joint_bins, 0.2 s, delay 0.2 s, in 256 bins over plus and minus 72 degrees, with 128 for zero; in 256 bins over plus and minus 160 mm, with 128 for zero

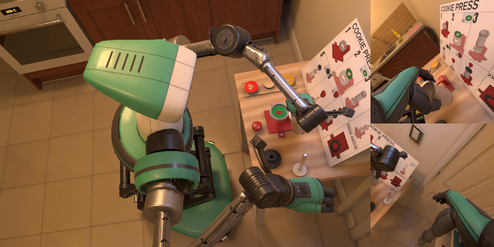R joints 28 113 26 109 111 -87 28, 410 -342 380, 0 0 -100, 100 0 0, 96, tips 15 -12 123, 21 106 124, 4 106 125, -13 107 122, -28 104 102. L joints 130 -10 -111 61 106 -115 147, 516 -37 178, 2 0 -100, -6 -100 -1, 45, tips 16 -16 124, 23 -73 125, 6 -79 125, -10 -43 56, -22 -42 51. Torso joints 181. Base. Camera 265 -529 1224, -12 45 -88, 98 -9 -18

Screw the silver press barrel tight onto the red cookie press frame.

128 128 128 128 128 128 128 255 128 128 128 128 128 128 128 128 128 128 128 128 128 128 128 137 135 117 141 146 133 144 80 128 130 129 127 127 128 128 126 129 128 128 128 128 128 128 128 128 128 128
